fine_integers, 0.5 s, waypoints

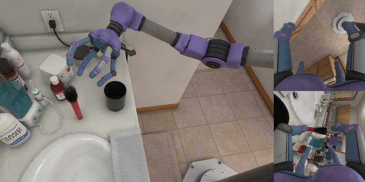R 819 -445 1153, 61 73 -31, 68 -29 67, 110, tips 0 -65 179, 65 0 179, 0 65 179, -65 0 179. L 444 406 1199, 0 0 -100, 0 -100 0, 195, tips 0 110 179, 110 0 179, 0 -110 179, -110 0 179. Camera 760 3 1727, -16 -51 -85, -98 18 8
81857,-44497,115250,-16861,-18433,-18139,10956,0,-6465,17895,6453,-1,17858,0,6451,17858,-6456,-1,17858,44405,40568,119939,-31414,0,-2,19540,0,10979,17881,10987,0,17877,2,-10986,17877,-10987,-5,17877

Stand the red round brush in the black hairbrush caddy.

85101,-40825,112452,-16421,-17879,-19149,8297,0,-4961,17758,4852,-1,17725,0,4850,17725,-4854,-1,17725,44400,40561,119936,-31415,1,-1,19540,0,10979,17881,10987,0,17877,2,-10986,17877,-10987,-5,17877
